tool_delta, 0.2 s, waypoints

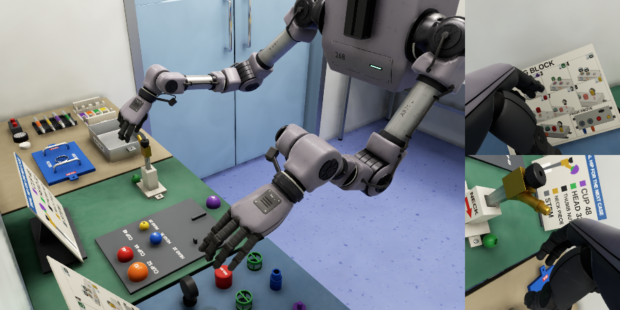R -360 658 1260, -39 89 25, -43 7 -90, 48, tips 15 15 125, 23 78 125, 5 79 125, -11 40 66, -27 38 59. L -11 533 578, -40 92 2, 68 28 67, 96, tips 15 12 123, 26 -105 124, 5 -106 125, -16 -106 122, -40 -102 103. Base. Camera 819, -1 51 86, 100 1 0

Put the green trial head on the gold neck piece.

R512501523494517495501t500501500i500500500m500499500r500500500l500500499 L500500500 B500500500
